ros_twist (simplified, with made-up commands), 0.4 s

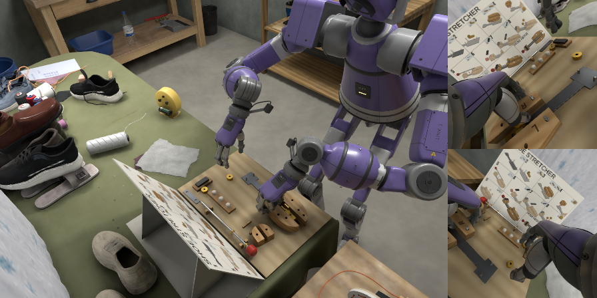R 469 -208 855, -1 0 -100, 100 1 -1, 63, tips 15 7 125, 24 86 126, 7 86 125, -10 40 66. L 500 -30 779, 0 0 -100, -92 38 0, 28, tips 15 -25 124, 24 -68 125, 6 -68 125, -10 -43 56. Base. Camera 1008 325 1595, -50 -53 -68, -67 74 -8

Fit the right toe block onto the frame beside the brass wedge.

right_twist: {linear: {x: 0.000, y: 0.000, z: 0.000}, angular: {x: 0.00, y: 0.00, z: 0.00}}
right_gripper: {position: 0.063}
right_thumb: {thumb_x: 0.000, thumb_y: 0.000, thumb_z: 0.000}
right_index: {index_x: 0.000, index_y: 0.000, index_z: 0.000}
right_middle: {middle_x: 0.000, middle_y: 0.000, middle_z: 0.000}
right_ring: {ring_x: 0.000, ring_y: 0.000, ring_z: 0.000}
left_twist: {linear: {x: 0.000, y: 0.000, z: 0.003}, angular: {x: 0.00, y: 0.00, z: 0.00}}
left_gripper: {position: 0.036}
left_thumb: {thumb_x: -0.007, thumb_y: 0.064, thumb_z: 0.017}
left_index: {index_x: 0.004, index_y: -0.039, index_z: 0.008}
left_middle: {middle_x: 0.001, middle_y: -0.035, middle_z: 0.009}
left_ring: {ring_x: 0.000, ring_y: 0.000, ring_z: 0.000}
cmd_vel: {linear: {x: 0.000, y: 0.000}, angular: {z: 0.000}}
